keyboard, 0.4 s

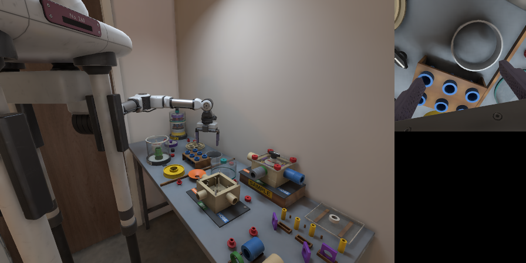R 51 383 978, 0 100 0, 94 0 -35, 110. Base. Camera 491, -1 31 95, 100 2 0

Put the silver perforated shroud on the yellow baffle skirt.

> d32 f37 e1
